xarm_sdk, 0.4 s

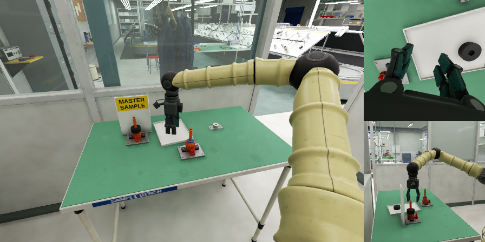R 726 -393 77, 0 1 -100, 71 -70 -1, 57. Camera 125 -50 531, 71 -47 -52, -55 -83 0
arm.set_servo_cartesian([725.8, -393.4, 76.9, -179.5, -0.2, 45.6])
arm.set_gripper_position(434)

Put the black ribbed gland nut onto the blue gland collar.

arm.set_servo_cartesian([805.1, -433.8, 72.6, -180.2, 0.0, 79.3])
arm.set_gripper_position(489)
